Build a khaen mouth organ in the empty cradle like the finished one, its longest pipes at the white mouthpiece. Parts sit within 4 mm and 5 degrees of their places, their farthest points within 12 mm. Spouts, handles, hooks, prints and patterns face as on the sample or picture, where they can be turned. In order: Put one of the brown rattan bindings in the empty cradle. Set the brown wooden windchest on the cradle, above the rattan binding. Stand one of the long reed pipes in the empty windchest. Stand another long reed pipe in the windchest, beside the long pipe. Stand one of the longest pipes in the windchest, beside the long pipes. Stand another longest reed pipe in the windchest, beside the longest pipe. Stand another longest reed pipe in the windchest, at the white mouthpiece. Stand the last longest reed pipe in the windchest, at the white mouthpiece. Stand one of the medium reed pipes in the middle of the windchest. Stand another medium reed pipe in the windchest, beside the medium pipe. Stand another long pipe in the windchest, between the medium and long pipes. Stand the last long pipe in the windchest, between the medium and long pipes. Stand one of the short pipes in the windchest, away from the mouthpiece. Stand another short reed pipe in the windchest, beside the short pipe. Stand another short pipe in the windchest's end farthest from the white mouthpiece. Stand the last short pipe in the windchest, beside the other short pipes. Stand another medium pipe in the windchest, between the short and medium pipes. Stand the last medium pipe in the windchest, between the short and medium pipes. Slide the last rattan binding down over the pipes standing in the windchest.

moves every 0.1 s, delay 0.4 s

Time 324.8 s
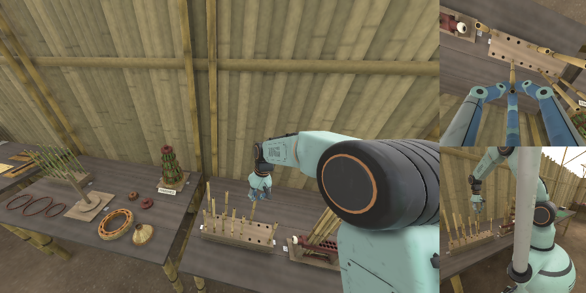C534 R539637357500600500408500539009t500486647i510506647m489506647e546532280 E511534

R524479484
R534485477
R540487473
R542487471
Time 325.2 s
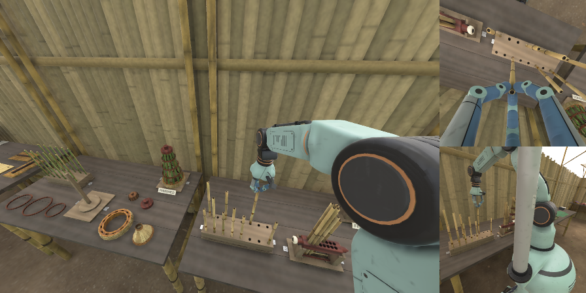C534 R541622356500600500408500539006t500488646i509505646m491505646e548527273 E511534

R544487470
R543487471
R544489471
R545492470
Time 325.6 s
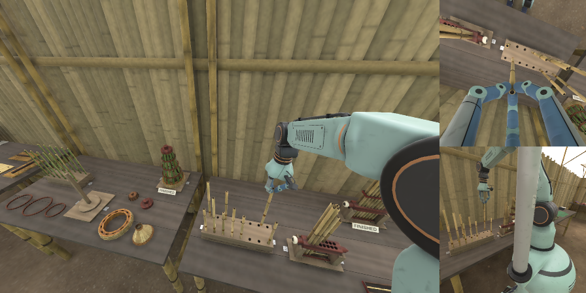C534 R556615346500600501408499539006t500488646i509505646m491505646e553521262 E511534

R545496470
R545498470
R546499473
R548500477
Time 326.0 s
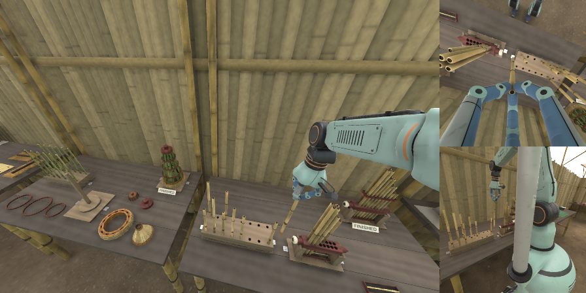C534 R575610333499600501408499539006t500488646i509505646m491505646e557517252 E511534

R546501486
R543501493
R533502499
R522502502
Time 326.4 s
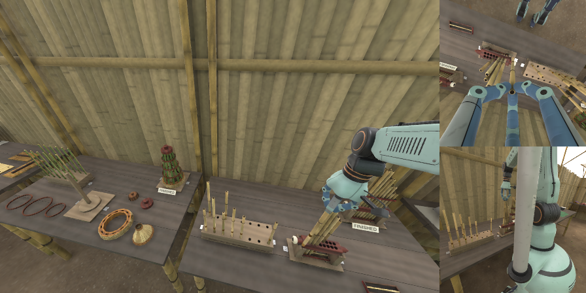C534 R595609320499600501408499539006t500488646i509505646m491505646e560516247 E511534

R511502502500501500500
hold
hold
hold
